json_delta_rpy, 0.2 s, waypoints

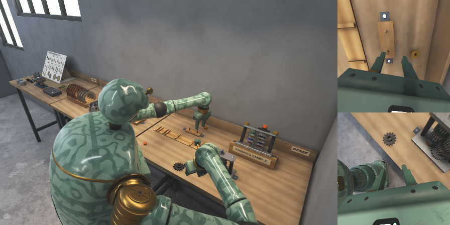R 383 4 956, 1 50 -86, 100 0 1, 44. L 637 379 906, -3 11 -99, 97 24 0, 46. Base. Camera 39 -594 1648, 32 81 -49, 93 -37 -2

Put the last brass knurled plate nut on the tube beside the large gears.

{"right": {"position": {"x": -0.6, "y": 0.2, "z": 0.4}}, "left": {"position": {"x": 6.4, "y": 5.0, "z": 4.3}, "rotation": {"roll": 3.0, "pitch": 0.8, "yaw": -9.0}}, "base": {"forward": 0.1, "left": -0.1, "turn_left": 0.0}}
